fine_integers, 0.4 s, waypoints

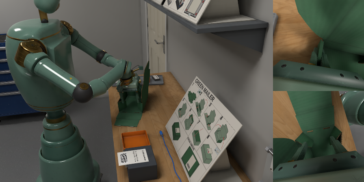R 489 -77 69, 9 11 -99, -99 12 -8, 77. L 550 105 30, 58 -8 -81, -12 -99 1, 9. Base. Camera 641 -1318 735, -8 89 -44, 100 7 -5
48856,-7718,6934,-19961,22381,334,7662,55028,10515,3013,29408,-1696,9566,910,0,0,0

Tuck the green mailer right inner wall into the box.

48156,-12578,10174,-23475,18848,-1288,7781,55048,10436,2959,29459,-1771,9625,0,12,56,0
